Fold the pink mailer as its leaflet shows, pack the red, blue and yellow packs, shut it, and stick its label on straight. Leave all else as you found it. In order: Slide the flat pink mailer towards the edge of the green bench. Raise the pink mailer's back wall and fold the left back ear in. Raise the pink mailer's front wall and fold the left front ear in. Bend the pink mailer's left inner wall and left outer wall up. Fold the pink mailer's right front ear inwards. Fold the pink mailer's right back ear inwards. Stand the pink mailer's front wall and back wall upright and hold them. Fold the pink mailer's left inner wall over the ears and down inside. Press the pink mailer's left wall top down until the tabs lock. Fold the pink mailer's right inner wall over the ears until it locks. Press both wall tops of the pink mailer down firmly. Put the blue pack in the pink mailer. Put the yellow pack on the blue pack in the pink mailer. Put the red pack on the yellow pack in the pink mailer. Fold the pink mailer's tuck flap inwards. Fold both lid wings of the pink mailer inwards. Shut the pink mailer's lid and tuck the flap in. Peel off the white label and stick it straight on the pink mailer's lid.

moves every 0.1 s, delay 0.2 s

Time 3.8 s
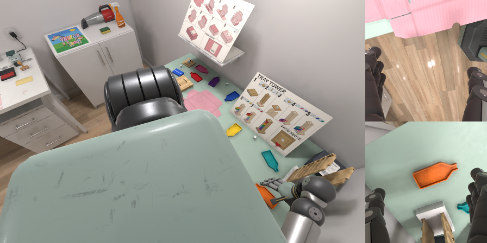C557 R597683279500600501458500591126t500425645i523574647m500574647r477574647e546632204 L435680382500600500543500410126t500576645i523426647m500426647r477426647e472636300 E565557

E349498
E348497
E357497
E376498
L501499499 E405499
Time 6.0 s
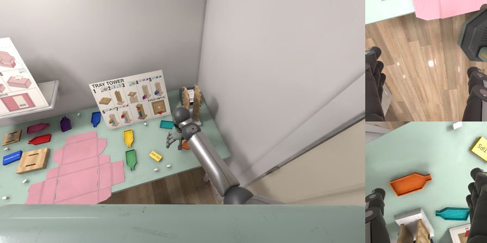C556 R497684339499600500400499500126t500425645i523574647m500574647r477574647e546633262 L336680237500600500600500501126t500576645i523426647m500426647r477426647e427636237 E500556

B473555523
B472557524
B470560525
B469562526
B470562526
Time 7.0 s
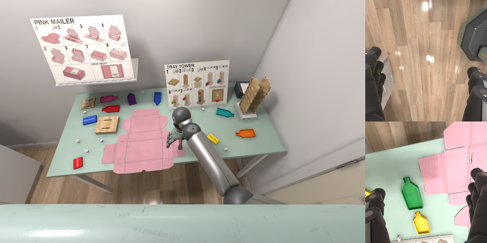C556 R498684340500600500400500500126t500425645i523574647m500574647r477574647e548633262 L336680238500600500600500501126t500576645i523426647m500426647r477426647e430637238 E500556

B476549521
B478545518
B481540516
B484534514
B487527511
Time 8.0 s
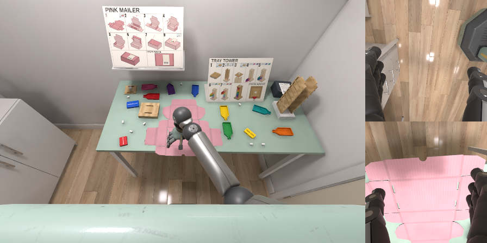C556 R499684340500600501400500500126t500425645i523574647m500574647r477574647e545633262 L337680238500600500600500501126t500576645i523426647m500426647r477426647e427637237 E500556

hold
hold
hold
hold
hold
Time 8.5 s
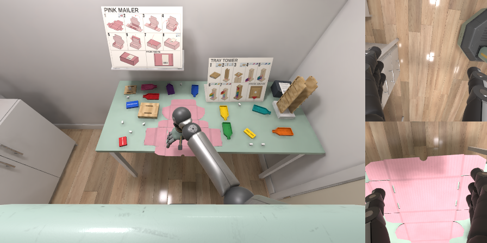C556 R497684340500600500400500500126t500425645i523574647m500574647r477574647e544633261 L336680237500600500600500501126t500576645i523426647m500426647r477426647e425636236 E500556

hold
hold
R501499499
hold
Re499503501 Le498504500
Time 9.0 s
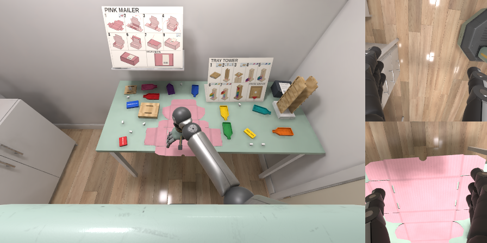C556 R498684340499600500400499500126t500425645i523574647m500574647r477574647e544633261 L336680238500600500600500501126t500576645i523426647m500426647r477426647e425637236 E500556

hold
hold
hold
hold
hold
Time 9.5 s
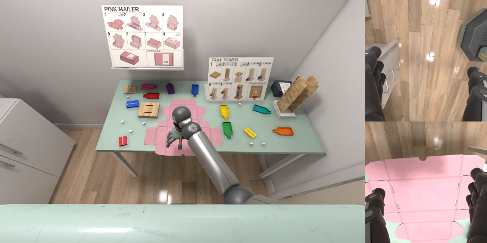C556 R498683340500600500400500500126t500425645i523574647m500574647r477574647e544633261 L336679238500600500600500501126t500576645i523426647m500426647r477426647e425636236 E500556

R500499500501499500500
R496498502502498500500
R491497506505495500500
R486496509508492500500
R481494512510490500500
R474493513512487500500
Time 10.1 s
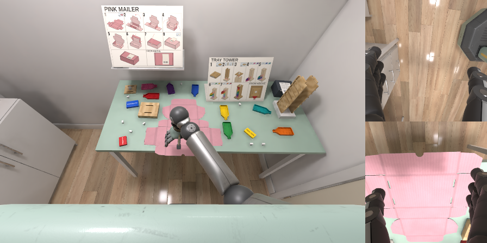C556 R494682342500600507400500493126t500425645i523574647m500574647r477574647e544632263 L336679238500600500600500501126t500576645i523426647m500426647r477426647e425636236 E500556

R468493512514483500500
R462493509515480501500
R458494505515478502500e506496516
R455497499515476502500e507495519
R453499493515473503500e509492521
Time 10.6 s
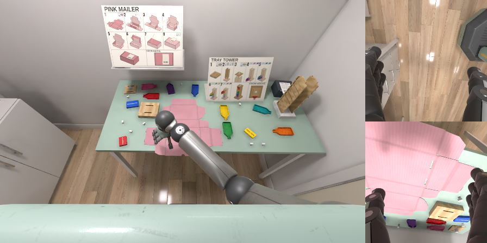C556 R475678349493595531408506462126t500425645i523574647m500574647r477574647e547630270 L336679238500600500600500501126t500576645i523426647m500426647r477426647e425636236 E500556

R456498491513474505500e510488525
R463494495511480508500e512482533
R474488502507488510500e513477538
R486485508502494511500e514472540
R495485509498497511500e514469538
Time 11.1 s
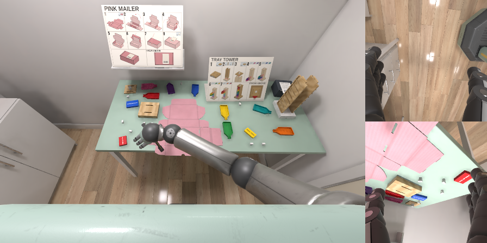C556 R452675347469584545428510431126t500425645i523574647m500574647r477574647e553621287 L336679238500600500600500501126t500576645i523426647m500426647r477426647e425636236 E500556

R504488507494499509500e514466536
R512492504491501507500e513464534
R520496502488503504500e513462532
R528499501486505501500e512460529
R536500501484508498500e511460525
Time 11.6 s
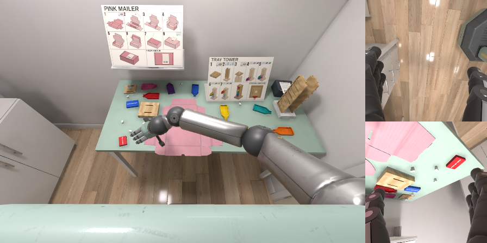C556 R453671350457582537428494430126t500425645i523574647m500574647r477574647e559607302 L336679237500600500600500501126t500576645i523426647m500426647r477426647e425636236 E500556

R543500502484510495500e511461522
R551498503484513493500e511460520
R553496504484515492500e510462516
R554493505486517491500e508464513
R553491504488518490500e507467510
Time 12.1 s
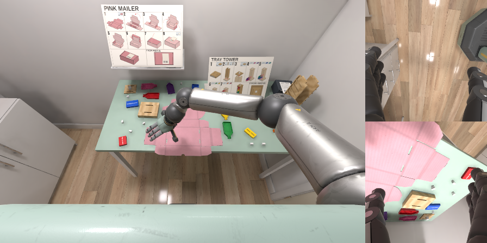C556 R476671351469593519416482449126t500425645i523574647m500574647r477574647e567586314 L336678237500600500600500501126t500576645i523426647m500426647r477426647e425636236 E500556

R553489504489518490500e508468508
R548488503490518491500e506473506
R542487503492517491500e504477504
R536487502494515492500e503480503
R529489501496512494500e502482503
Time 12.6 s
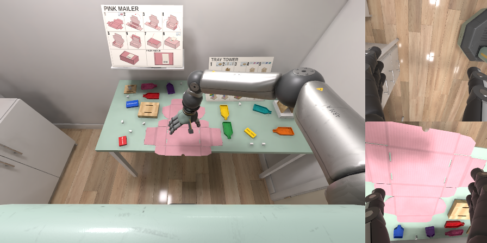C556 R503667353490599506402491483126t500425645i523574647m500574647r477574647e573569319 L336679237500600500600500501126t500576645i523426647m500426647r477426647e425636236 E500556

R523492500497509495500e501486502
R516494499498506497500
R508496499499503498500
hold
hold
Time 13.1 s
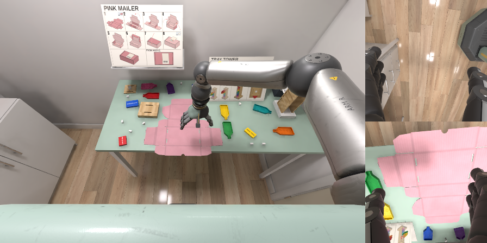C556 R516662354500600500400500501126t500425645i523574647m500574647r477574647e575560320 L336678237500600500600500501126t500576645i523426647m500426647r477426647e425636236 E500556

hold
hold
hold
R502499498
hold
R502499498
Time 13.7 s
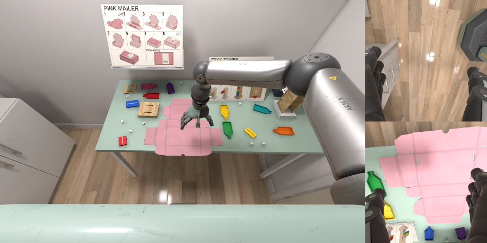C556 R516662354500600500400500501126t500425645i523574647m500574647r477574647e575560320 L336678237500600500600500501126t500576645i523426647m500426647r477426647e425636236 E500556

hold
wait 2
L501499500
L500500503500501500500
L500501507500502500500
L500501512500503500500
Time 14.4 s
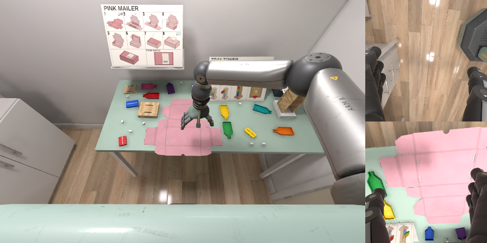C556 R517662354500600500400500501126t500425645i523574647m500574647r477574647e575560320 L336678237500600500600500501126t500576645i523426647m500426647r477426647e425636236 E500556

L500502516500504500500
L500502521499505500500
L500503527499507500500
L501503532500508500500
L503502538500509501500
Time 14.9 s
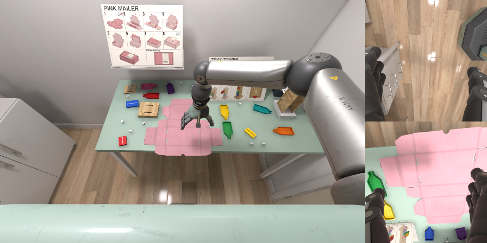C556 R517662354500600500400500501126t500425645i523574647m500574647r477574647e575560320 L335680247501600499600499493126t500576645i523426647m500426647r477426647e423636237 E500556

R501499499 L505501543500511502500e500498513
L508500549501513502500e500498516
L511498555502514502500
L514495559502515502500
L518493563502517503500
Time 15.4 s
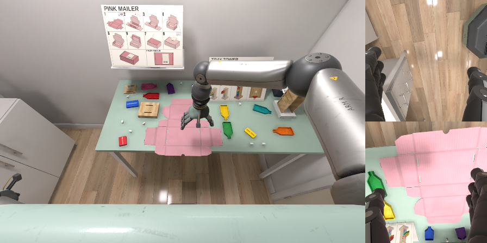C556 R517662354500600500400500501126t500425645i523574647m500574647r477574647e575560320 L337681270498600498596501473126t500576645i523426647m500426647r477426647e423636243 E500556

L523493566502518503500
L528492567503519504500e502497519
L533489570503520504500e503497521
L539487572503521505500e502497521
L544485570504522505500e503496520
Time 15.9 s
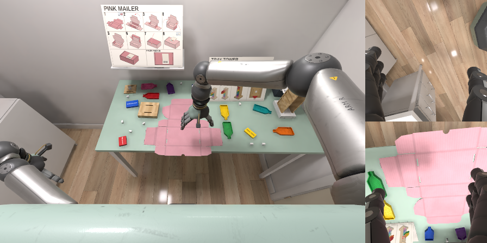C556 R517662353500600500400500501126t500425645i523574647m500574647r477574647e575560320 L349678306492600503582508443126t500576645i523426647m500426647r477426647e424635251 E500556

L550484568504523505500e504495520
L556483565504523505500e504495520
L563482563505524506500e504494521
L568481558505524506500e505494521
L573481553505525506500e505493521
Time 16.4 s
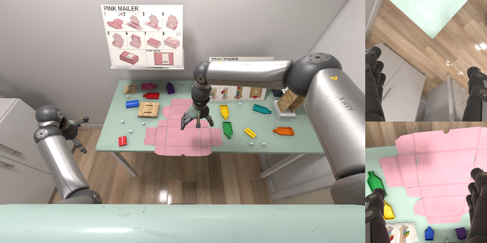C556 R516662353500600500400500501126t500425645i523574647m500574647r477574647e575560320 L374670344485598513549519415126t500576645i523426647m500426647r477426647e425632261 E500556

L577481547505527507500e505493521
L579481542506530508500e503492520
L579480539508533508500e501491520
L579478539510538508500
L580478539512543508500
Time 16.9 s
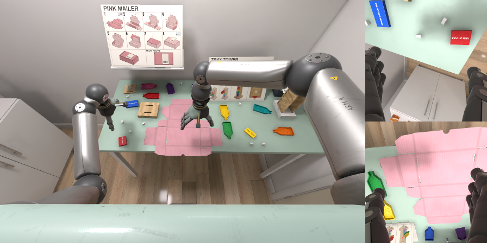C556 R516662353500600500400500501126t500425645i523574647m500574647r477574647e575560320 L410662370482594528504530405126t500576645i523426647m500426647r477426647e427629269 E500556

L578481535513544507500
L577484527513544506500
L572490516511541505500e486481523
L568494509509536504500e486478525
L561497504507531502500e488476526
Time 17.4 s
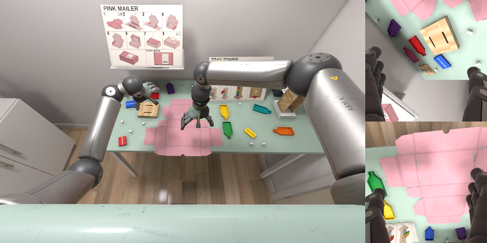C556 R516662353500600500400500501126t500425645i523574647m500574647r477574647e575560320 L453652390501584555434541438126t500576645i523426647m500426647r477426647e422622281 E500556

L551500500505525500500e490476525
L543503497503522500500e490474524
L533508494502520501500e491473523
L523512492501519501500e491473521
L513515491499517502500e491474519
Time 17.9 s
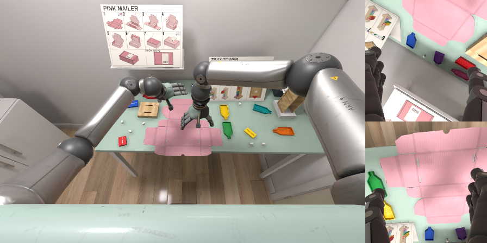C556 R516662353500600500400500501126t500425645i523574647m500574647r477574647e575560320 L487652392529578556410541489126t500576645i523426647m500426647r477426647e415608295 E500556

L505514490497515502500e493473518
L501512488495513503500e495471518
L499506485494510503500e497469519
L495502483492507505500e498467519
L491498481490504506500e501466518
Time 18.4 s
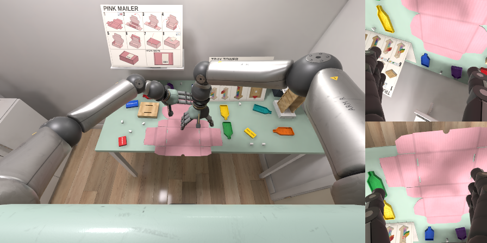C556 R516662353500600500400500501126t500425645i523574647m500574647r477574647e575560319 L493660388539581544408538512126t500576645i523426647m500426647r477426647e411596302 E500556

L486497481489502507500e503466517
L480497483490500508500e503467515
L474497485490498509500e502469512
L471497486490497510500e504472510
L470498486491496510500e504472509
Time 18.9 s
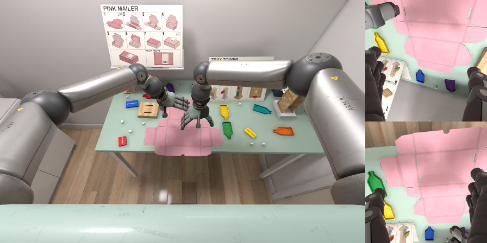C556 R516662353500600500400500501126t500425645i523574647m500574647r477574647e575560319 L486660378532591527405530513126t500576645i523426647m500426647r477426647e409578311 E500556

L471499486492497509500e504477507
L472500486492498509500e503481504
L475501486493499508500e505484505
L478502487494499507500e505486504
L480502489495499507500e507488504
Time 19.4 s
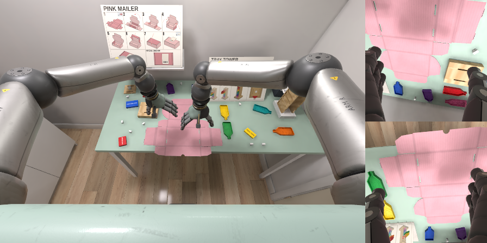C556 R516662353500600500400500501126t500425645i523574647m500574647r477574647e575560320 L469660370513598511401513503126t500576645i523426647m500426647r477426647e409563315 E500556

L482502489495500506500e506492503
L484501490496500505500e505495503
L487501492497500504500e504496502
L490500494497500503500e505494501
L493500495498500502500
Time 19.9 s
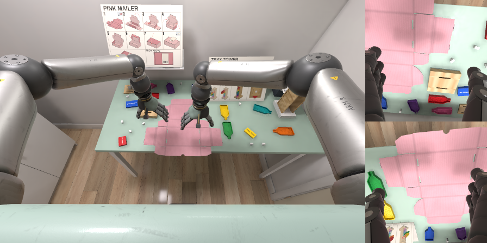C556 R516662353500600500400500501126t500425645i523574647m500574647r477574647e575560319 L458662364503600503400503501126t500576645i523426647m500426647r477426647e409558315 E500556

L496499497499500501500
hold
L500499498
hold
hold
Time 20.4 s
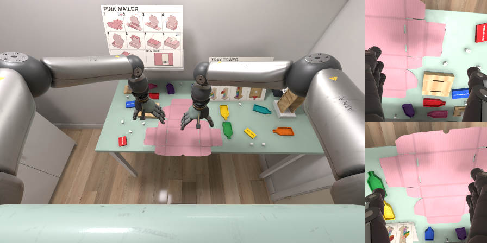C556 R516662353500600500400500501126t500425645i523574647m500574647r477574647e575560319 L455663363500600500400500501126t500576645i523426647m500426647r477426647e410558315 E500556

hold
hold
hold
L501498497
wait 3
L519499499t500497500i500503500m500503500r500503500
L535499499500500501500t500494500i500506500m500506500r500506500
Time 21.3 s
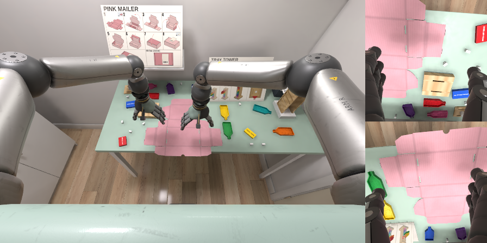C556 R516662353500600500400500501126t500425645i523574647m500574647r477574647e575560319 L456662363500600500400500501126t500576645i523426647m500426647r477426647e409557315 E500556

L529499498t500491500i500509500m500509500r500509500
L512499498t500489500i500510500m500510500r500510500
Lt500490500i500511500m500511500r500511500
Lt500492500i500511500m500511500r500511500
Lt500494500i500511500m500511500r500511500
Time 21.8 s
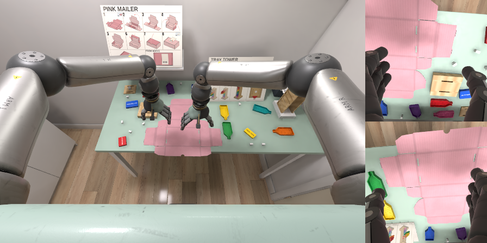C556 R516662353500600500400500501126t500425645i523574647m500574647r477574647e574560319 L465662362499600500400499501108t500564645i523438647m500438647r477438647e416559318 E500556

Lt500494500i500511500m500511500r500511500
Lt500494500i500511500m500511500r500511500
L500499499t500493499i500511500m500511500r500511500
Lt500492499i500511500m500511500r500511500
Lt500491500i500512500m500512500r500512500
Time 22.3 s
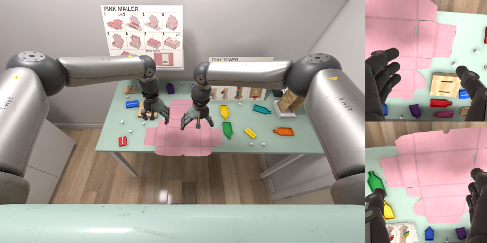C556 R516662353500600500400500501126t500425645i523574647m500574647r477574647e575560319 L465662363499600500400499502083t500555646i523455647m500455647r477455647e417559318 E500556

Lt500490500i500512500m500512500r500512500
Lt500490500i500505500m500505500r500505500
L500500499t500490500i500505500m500505500r500505500
R500503499e498505501 L500503499t500490500e504503501
R500509499e498511501 L501508498t500490500e504509501
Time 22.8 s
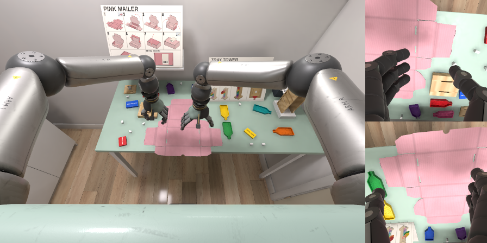C556 R516662353500600500400500501126t500425645i523574647m500574647r477574647e575560319 L465662363499600500400499501059t500543645i523467647m500467647r477467647e417559318 E500556

R501515498e498517500 L501514499t500497499i500503499m500503499r500503499e503516501
R501519499e498520500 L500520500t500490498i500506499m500506499r500506499e503521501
R500526499e497525500 L500526499t500498500i500501500m500501500r500501500e503526501
R500527499e496527500 L500527498t500498500e503527500
R500521499e498523500 L500521499t500500501i500497500m500497500r500497500e503522501
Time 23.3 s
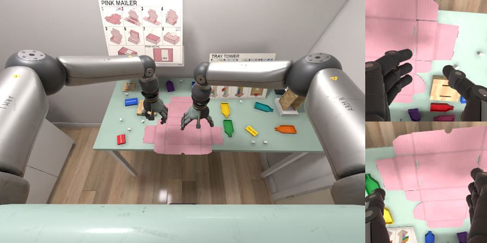C556 R516663353500600500400500501126t500425645i523574647m500574647r477574647e574560320 L465663363499600500400499501043t500533644i523472646m500472646r477472646e417558318 E500556

R500519498e498521500 L500519499t500499500i500498500m500498500r500498500e503521501
R501518498e498521500 L501518498e502521501
R501520499e498522500 L500520498e502522500
R500520499e498522500 L500520499e503522501
R500521499e497523500 L500521499e503523501
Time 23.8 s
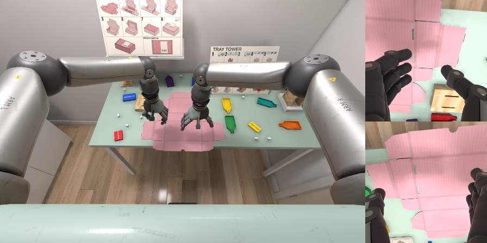C556 R516664353500600500400500501126t500425645i523574647m500574647r477574647e575561320 L465664363500600500400500502045t500533645i523470646m500470646r477470646e417558318 E500556

R500519499e498521500 L500519499e502522500
R500519498e498520500 L500519498e502521500
R500517498e498519500 L500517499e502519501
R500517499e498520500 L501517499e502520501
R501515499e499520500 L501515499e501520501
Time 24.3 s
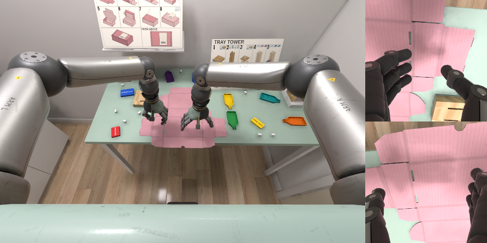C556 R516664353500600500400500501126t500425645i523574647m500574647r477574647e574561320 L465664363500600500400500501045t500532645i523470646m500470646r477470646e417559318 E500556

R501510499e499514500 L500510499e501513500
R500504499 Le502505500
hold
L500500498
hold
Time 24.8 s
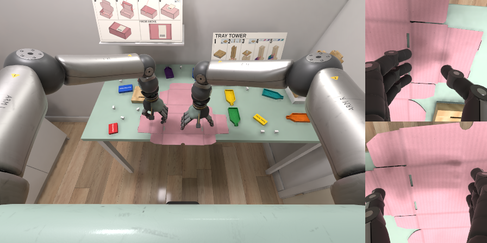C556 R516662353500600500400500501126t500425645i523574647m500574647r477574647e575560320 L465662363500600500400500501045t500532645i523470646m500470646r477470646e417557318 E500556

hold
R500511501 L500511500
R500522502 L500521501500500499500
R500528501499500500500 L500526500
R501525499 L500523498501499500500
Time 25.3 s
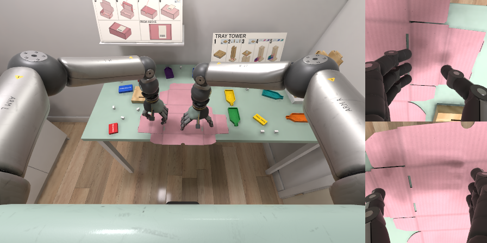C556 R516665354500600500400500501126t500425645i523574647m500574647r477574647e574561320 L465665363500600500400500502045t500532645i523470646m500470646r477470646e417558318 E500556

R500515490500499501500 L500514487501498500500
R501506481501497500500 L500506476500497500500
R501506475500496499500 L499506469499497500500
R502506475499496499500 L498506468499496500500i500498501
R502505474499496499500t500502501 L499506468499496501500t500500501m500498501
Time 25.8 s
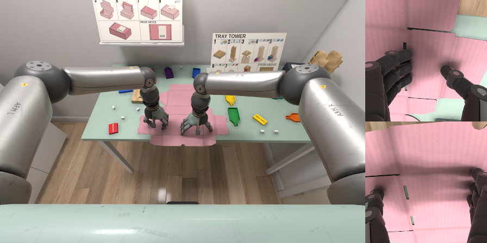C556 R516672349499600501400499498126t500423644i523575646m500575646r477575646e575567319 L465672357501600501400501497043t500532644i523471646m500471646r477471646e414564317 E500556

R502505475499496499500e504501499 L499506469499497501500i500497501r500498501
R502506482i500498501r500498501 L499506478m500497501
R501505491t500503501m500498501
Lt500501500i500497501
Lm500497501
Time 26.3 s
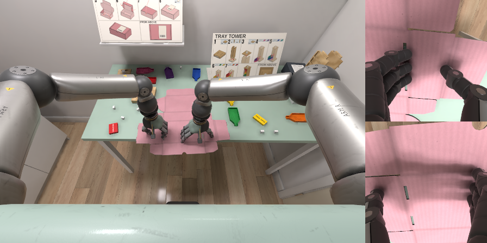C556 R516672342499600501400499494126t500423644i523575646m500575646r477575646e578566319 L465672347501600502400501493044t500531645i523470646m500470646r477470646e408565315 E500556

Rt500503502 L499504495r500498501
Rt500504502 L499494495
Ri500497501 L498483497499500500500i500497501e496489500
Rm500498501r500498501 L494479509500500491500i500500501m500500501r500501500e478487492
L488483518501501482500i500501500m500501500
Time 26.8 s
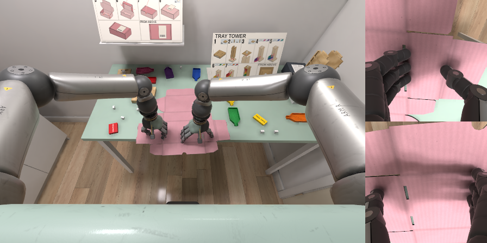C556 R516672341499600500400499494126t500423644i523575646m500575646r477575646e578566318 L465669346502600501400502493046t500532645i523468647m500468647r477468647e407563314 E500556

Rt500505502m500497501r500497501 L482487523502502477500m500502499
L481488524502502476500
R501506495504500499500 L482488523502501476500
R501506494509500499500 L484489523502501476500
R502506493511499499500 L485492523503502476500
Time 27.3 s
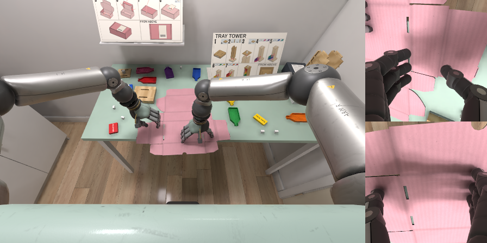C556 R517672341499600501400499494126t500423644i523574646m500574646r477574647e579566318 L459662356535594502407535496045t500532645i523469647m500470646r477469647e390562305 E500556

R502506494511499499500t500505502i500497502 L486496523503502476500
R501506494511500498500t500505502i500496502 L488503523502501476500
R501506494512500498500 L492509522502501476500
R501507495512500499500 L495512521502501477500
R501507496511500499500t500506502 L497513520502501478500
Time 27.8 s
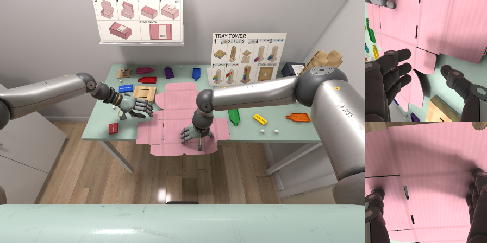C556 R517672340499597524400501494126t500424645i523575646m500574647r477573647e583567318 L451660370575566504434575502045t500532645i523469647m500470646r477469647e386573299 E500556

R501507497507500498500r500500501 L509508512502501486500
Ri500496502r500501500 L523503504
Rt500506503 L531498502
R501507498t500506503 L532498501
L531499501e507501504
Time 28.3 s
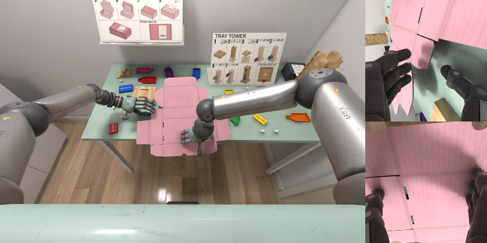C556 R516672340499594534400501494126t500424644i523575647m500574647r477573647e583568317 L458663376587548504452587505045t500532645i523469647m500470646r477469647e397583304 E500556

Ri500495501r500501499 L532498500
L531497500
R501507499499500498500t500507503 L529497500
R502503501494500498500 L519498498504502500500
R502498503488500499500i500495502e496491503 L508499496510506500500
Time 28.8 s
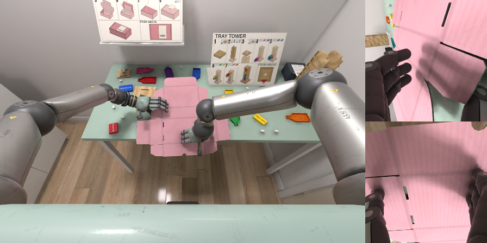C556 R516672340499594534400501494126t500424645i523574646m500574647r477573647e583568317 L473663377587548504451587505045t500532645i523469647m500470646r477469647e400584305 E500556

R501493504485501499500 L502500495513507500500
R500489505485501500500 L500500495513506500500
R500486504485501500500t500501500i500501500m500501500 L500500494513507501500
R500487505485501500500t500496498i500503499 L500499494513507501500
R499491518490501500500t500495498i500504499 L500500495513507501500
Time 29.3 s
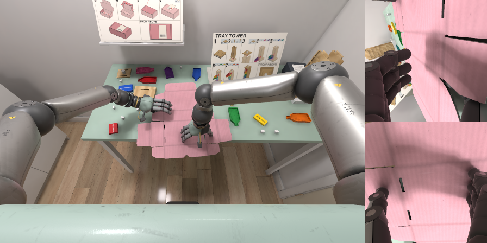C556 R517668341500600508400501495125t500430647i523570648m500573647r477574646e580563318 L477663374588548504453583529045t500532645i523469647m500470646r477469647e399583304 E500556

R499497532 L499501496512507501500
R499504526t500497499 L499501496512507500500
R501511510 L499501495513507500500
R501513500 L500501494513507501500t500499500
R501513499 L500500495513507501500
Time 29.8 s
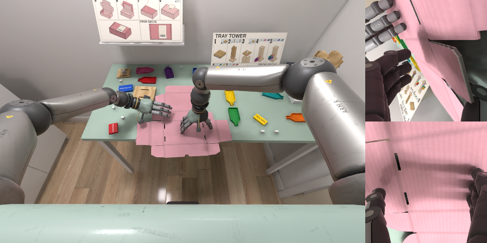C556 R516668351500600499400500495126t500424645i523574647m500574647r477575646e574564319 L476664372588548504458573554046t500533645i523469647m500470646r477469647e398582303 E500556

R501515499 L500500496513507500500i500501500
R501517499r500498501 L500500496512506500500
R501514498 L500498493511505501500t500495499
Ri500499500r500498501 L501495489510503501500
Rt500502500 L501493486510503501500t500494499
